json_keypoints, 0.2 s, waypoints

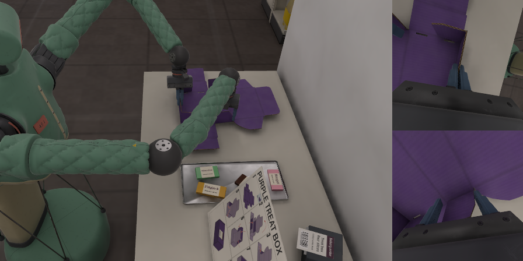R 831 258 42, 0 0 -100, 99 -13 0, 76. L 628 295 69, 7 -41 -91, -99 -17 0, 3. Base. Camera 727 -914 1103, -1 71 -71, 100 6 5
{"right": {"points": [830.5, 257.5, 162.0, 783.2, 263.9, 41.9, 878.3, 251.4, 42.1]}, "left": {"points": [620.5, 343.8, 178.3, 617.3, 293.1, 69.0, 639.6, 296.8, 69.0]}, "base": [0.0, 0.0, 0.000]}

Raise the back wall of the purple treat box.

{"right": {"points": [816.4, 255.7, 189.3, 769.4, 261.5, 69.2, 863.8, 249.9, 69.3]}, "left": {"points": [620.2, 343.4, 170.8, 618.2, 293.0, 61.5, 637.9, 296.3, 61.4]}}
